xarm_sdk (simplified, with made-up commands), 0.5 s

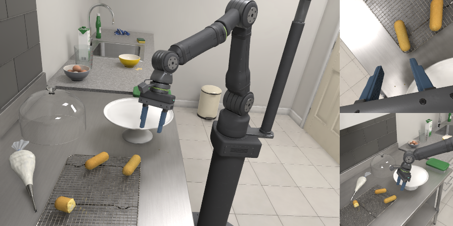R 445 375 153, 13 29 -95, 92 -40 1, 53. Camera 485 1191 613, -11 -89 -44, -99 6 11
arm.set_servo_cartesian([444.9, 374.8, 153.0, 179.7, -18.5, 66.4])
arm.set_gripper_position(409)

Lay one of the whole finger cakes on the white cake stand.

arm.set_servo_cartesian([489.7, 405.8, 101.3, 179.9, -18.0, 68.5])
